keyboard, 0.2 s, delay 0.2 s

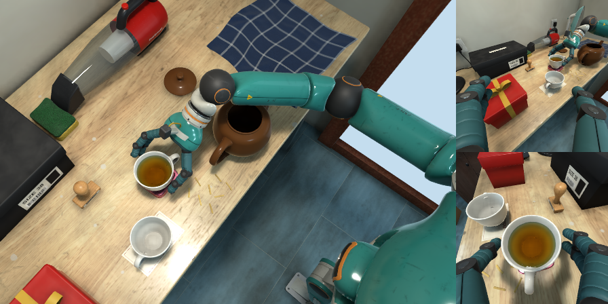R -96 851 302, -55 65 -52, -69 0 72, 98, tips 0 -58 145, 12 57 147, -12 57 147. L -135 708 -56, -29 39 87, 96 11 27, 126, tips 0 75 145, 12 -74 147, -12 -74 147. Camera 922, 7 92 38, 100 -8 0

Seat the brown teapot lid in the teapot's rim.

R> d4 r30 w8 x7
